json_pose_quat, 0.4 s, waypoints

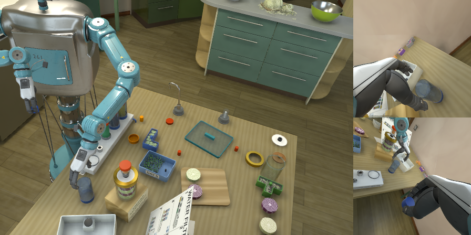R 376 12 280, 0 0 -100, 96 28 0, 22, tips 16 25 124, 21 63 125, 4 62 125. L 627 259 165, 0 0 -100, -95 32 0, 87, tips 15 4 124, 21 -98 125, 4 -98 125. Base. Camera 1276 553 1146, -72 6 -69, -1 100 9
{"right": {"position": [0.376, 0.012, 0.280], "rotation": [0.000, -0.602, -0.799, 0.001], "gripper": 0.022, "thumb": [0.016, 0.025, 0.124], "index": [0.021, 0.063, 0.125], "middle": [0.004, 0.062, 0.125]}, "left": {"position": [0.627, 0.259, 0.165], "rotation": [0.001, 0.583, -0.813, -0.001], "gripper": 0.087, "thumb": [0.015, 0.004, 0.124], "index": [0.021, -0.098, 0.125], "middle": [0.004, -0.098, 0.125]}, "base": [0.000, 0.000, 0.000]}

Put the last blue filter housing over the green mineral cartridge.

{"right": {"gripper": 0.007, "thumb": [0.017, 0.040, 0.120], "index": [0.020, 0.053, 0.122], "middle": [0.004, 0.057, 0.123]}, "left": {"position": [0.627, 0.259, 0.136], "gripper": 0.076, "thumb": [0.015, -0.002, 0.124], "index": [0.021, -0.091, 0.125], "middle": [0.004, -0.092, 0.125]}}
